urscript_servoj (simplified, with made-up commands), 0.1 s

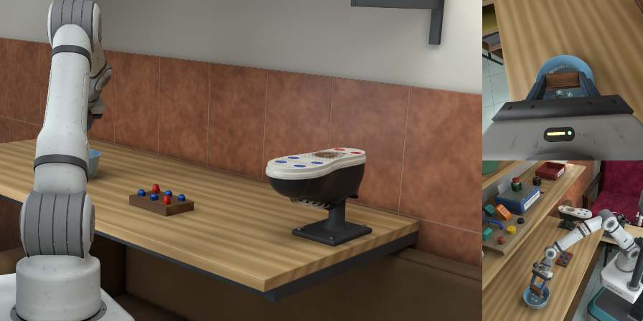R joints -64 31 85 36 34 125, 312 669 121, -4 64 -76, 100 6 0, 63. Torso joints 321. Base. Camera -329 -1207 478, 52 83 -21, 85 -52 4
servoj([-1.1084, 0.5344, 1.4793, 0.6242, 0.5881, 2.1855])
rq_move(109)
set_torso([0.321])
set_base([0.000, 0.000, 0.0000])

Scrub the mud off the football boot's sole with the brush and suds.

servoj([-1.1055, 0.5648, 1.5138, 0.6898, 0.5383, 2.1081])
rq_move(132)
set_base([0.000, 0.000, -0.0002])
